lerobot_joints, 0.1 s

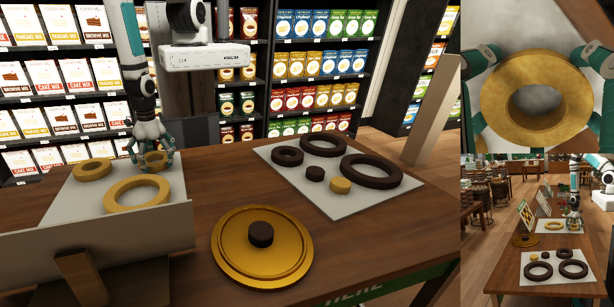R joints 44 47 137 0 -4 -120, 275 -206 33, 0 0 -100, 23 97 0, 116, tips 0 -67 147, 61 -20 146, 38 53 147, -39 53 147, -62 -20 146. Torso joints 873. Base. Camera 1014 -206 431, -82 32 -48, 37 93 -1
{"j1.pos": 43.8, "j2.pos": 47.3, "j3.pos": 136.5, "j4.pos": -0.3, "j5.pos": -3.7, "j6.pos": -120.2, "grip.pos": 73, "thumb_x.pos": 0.0, "thumb_y.pos": -66.5, "thumb_z.pos": 146.9, "index_x.pos": 61.1, "index_y.pos": -19.7, "index_z.pos": 146.3, "middle_x.pos": 38.5, "middle_y.pos": 53.0, "middle_z.pos": 146.8, "ring_x.pos": -38.6, "ring_y.pos": 53.1, "ring_z.pos": 146.8, "little_x.pos": -62.0, "little_y.pos": -20.2, "little_z.pos": 146.4, "t1.pos": 873.1, "forward.pos": 0.0, "left.pos": 0.0, "turn_left.pos": 0.0}

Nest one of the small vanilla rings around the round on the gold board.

{"j1.pos": 43.8, "j2.pos": 47.5, "j3.pos": 136.4, "j4.pos": -0.2, "j5.pos": -3.8, "j6.pos": -120.3, "grip.pos": 63, "thumb_x.pos": 0.0, "thumb_y.pos": -68.2, "thumb_z.pos": 146.9, "index_x.pos": 53.7, "index_y.pos": -17.7, "index_z.pos": 146.3, "middle_x.pos": 34.3, "middle_y.pos": 47.5, "middle_z.pos": 146.7, "ring_x.pos": -34.6, "ring_y.pos": 48.1, "ring_z.pos": 146.8, "little_x.pos": -54.3, "little_y.pos": -18.1, "little_z.pos": 146.3, "t1.pos": 873.1, "forward.pos": -0.1, "left.pos": -0.1, "turn_left.pos": 0.0}
